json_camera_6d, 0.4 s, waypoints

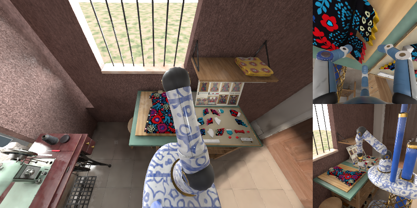R 209 186 837, 13 63 76, 99 -9 -10, 70, tips 0 -43 147, 37 21 146, -37 22 147. Base. Head 0 52. Camera 829, 0 -62 -78
{"arm": {"position": [0.209, 0.186, 0.837], "rotation": [-0.007, -0.767, 0.641, 0.991, -0.092, -0.099], "gripper": 0.070, "thumb": [0.000, -0.043, 0.147], "index": [0.037, 0.021, 0.146], "middle": [-0.037, 0.022, 0.147]}, "base": [0.000, 0.000, 0.000], "head": [0.002, 0.900]}

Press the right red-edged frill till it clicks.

{"arm": {"position": [0.209, 0.198, 0.852], "rotation": [-0.007, -0.767, 0.641, 0.991, -0.092, -0.099], "gripper": 0.070, "thumb": [0.000, -0.043, 0.146], "index": [0.037, 0.022, 0.146], "middle": [-0.038, 0.022, 0.147]}, "base": [0.000, 0.000, 0.000], "head": [0.003, 0.900]}
